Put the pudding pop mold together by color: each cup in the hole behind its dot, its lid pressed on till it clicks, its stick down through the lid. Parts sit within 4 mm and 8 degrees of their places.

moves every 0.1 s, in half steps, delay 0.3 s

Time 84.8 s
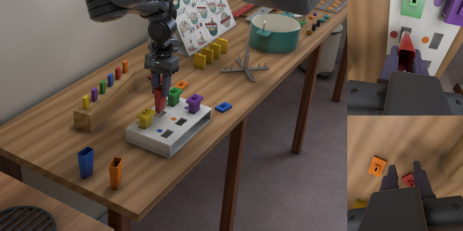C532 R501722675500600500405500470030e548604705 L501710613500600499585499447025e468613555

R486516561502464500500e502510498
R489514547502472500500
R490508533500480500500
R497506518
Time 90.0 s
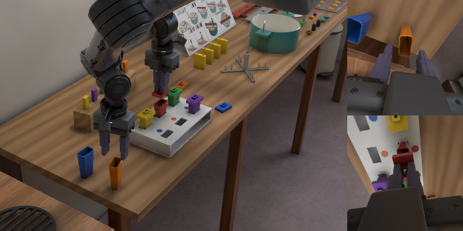C532 R502708613500600500415500553012e530611675 L472714537500600500594500466044e482595482

R500516500499500504500 L502522500500490500500
R502530502500500508500 L502542502500482500500
R506528503500500510500 L504546501500486500500
R502516500500500512500 L500538500
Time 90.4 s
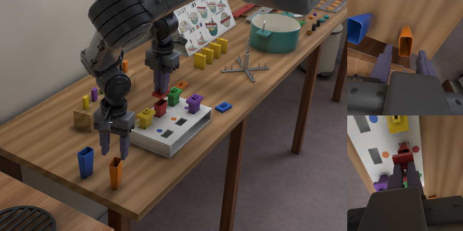C532 R501709613498600500415498553012e531611675 L472716537500600500595500469044e481596482

R502514500499500514500 L498526500
R504512501499500514500 L500516500
R502508500500500510500 L500508500
R500506500 L500504500500500500479
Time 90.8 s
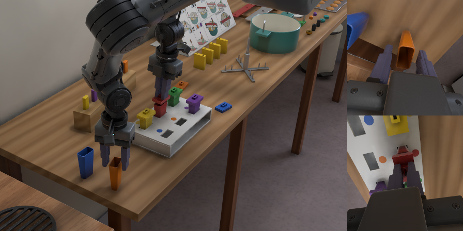C532 R502714614489599500416491553012e533614677 L472725537500600500597500475044e480600486

R498502500
R496500499
R494500499
R494500499
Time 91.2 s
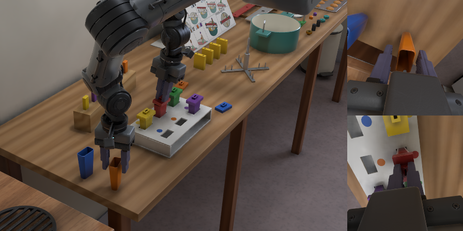C532 R502715614484599500416487553012e534615678 L472726537500600500597500475044e479601486

R496502499499500496500
R498504500500500492500
R498504500500500488500
R498504498499500484500
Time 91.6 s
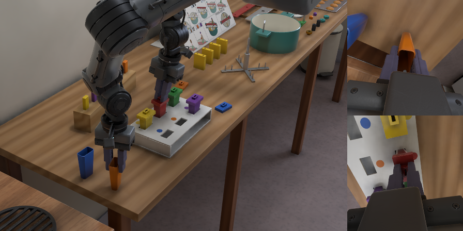C532 R501715614486599500416488553012e534615677 L472726537500600500597500475025e479601486

R500504498499500484500
R504506501500500488500
R504512501501500492500
R502518502
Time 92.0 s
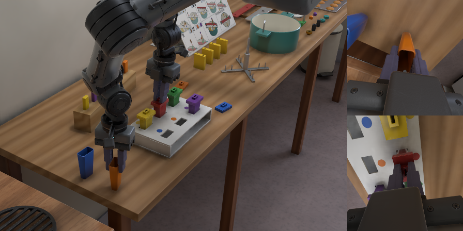C532 R501716613497600499415498553012e532616674 L472726537500600500597500475025e479601486

R502522502
R502530502
hold
hold
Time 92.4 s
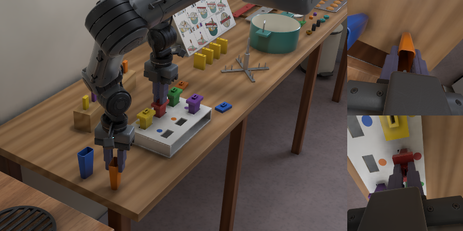C532 R501717613500600500415500553012e532616672 L472726537500600500597500475025e479601486

R504514503 L510484510500502500500e496492501
R504502501500502502518 L521468528500504500500e493490503
R504500501 L537464554500508500500e486500518
L553466575500510500500e477510536
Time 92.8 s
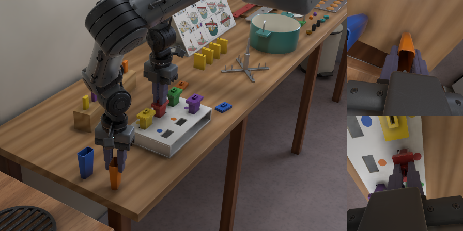C532 R501717613500600500415500553012e532616672 L473725538500600500597500474025e479600486

R502500502 L559468585500510500500e470516551
L559470585500512500500e466518563
L557470584500512500500e466520573
R500498502 L557472584500510500500e467522585
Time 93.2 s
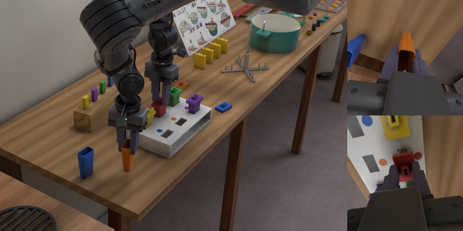C532 R501717614500600500416500554030e532616672 L484717553500600500595500468025e474602494

R502484511500498500500 L559480587500510498500
R506472523 L560488589500512498500
R513476551500498500500 L562496589500512500500
R522488577500496500500e525478572 L563500587500512500500e495534621
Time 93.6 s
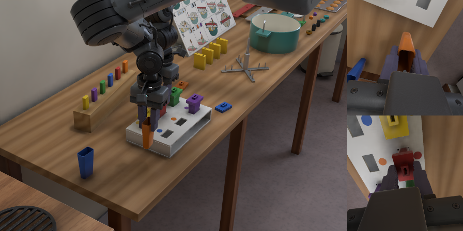C532 R502716614500600500415500553030e532615674 L496711572500600500591500460025e467607512

R527496593500496500500e534476580 L562500589500512500500e503528621
R525500594500496500500 L557500584500512500500e513524614
R527510593500494498500 L547500566500510500500e514508598
R526520590500494500500 L532500547500506500500e508490577
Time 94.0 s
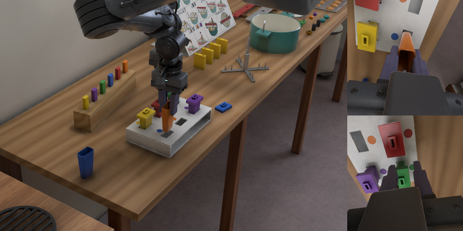C532 R506712630500600500414500551030e537611688 L510710592500600501587501451025e466615539

R524526588500496500500 L516500523e504490542
R524530588500496500500 L505500507
R524534586500494500500
R526534588
